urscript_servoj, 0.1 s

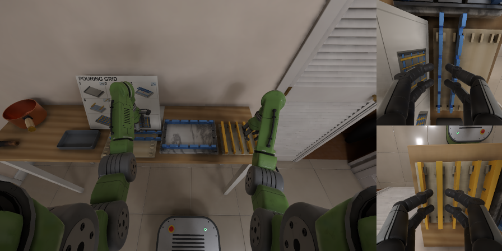R joints 16 8 40 68 68 -157 -38, 528 -324 68, 1 0 -100, 0 100 0, 22, tips 18 -19 146, 18 19 146, -18 19 146, -18 -19 147. L joints 9 13 45 51 125 141 116, 578 275 64, 0 0 -100, -100 0 0, 22, tips 18 19 146, 18 -19 147, -18 -19 147, -18 18 146. Torso joints 762. Base. Camera 108 1 720, 60 1 -80, 1 -100 0
servoj([0.2746, 0.1384, 0.7016, 1.1955, 1.1830, -2.7410, -0.6617]) # right
rq_move(211) # right
set_thumb([0.018, -0.019, 0.146]) # right
set_index([0.018, 0.019, 0.146]) # right
set_middle([-0.018, 0.019, 0.146]) # right
set_ring([-0.018, -0.019, 0.147]) # right
servoj([0.1572, 0.2328, 0.7936, 0.8900, 2.1859, 2.4661, 2.0312]) # left
rq_move(211) # left
set_thumb([0.018, 0.019, 0.146]) # left
set_index([0.018, -0.019, 0.147]) # left
set_middle([-0.018, -0.019, 0.147]) # left
set_ring([-0.018, 0.018, 0.146]) # left
set_torso([0.762])
set_base([0.000, 0.000, 0.0000])

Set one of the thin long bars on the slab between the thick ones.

servoj([0.2749, 0.1382, 0.7026, 1.1959, 1.1829, -2.7414, -0.6616]) # right
rq_move(210) # right
set_thumb([0.018, -0.019, 0.147]) # right
set_ring([-0.018, -0.019, 0.146]) # right
servoj([0.1976, 0.2384, 0.7772, 0.8899, 2.1962, 2.4428, 2.0061]) # left
rq_move(210) # left
